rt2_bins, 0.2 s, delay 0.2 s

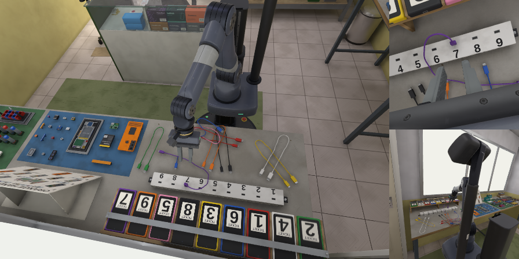R 574 -136 162, 42 0 -91, -1 -100 -1, 28. Base. Camera 898 9 908, -52 -15 -84, -15 99 -8

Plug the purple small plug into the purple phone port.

0 128 130 128 127 128 128 191 128 114 128
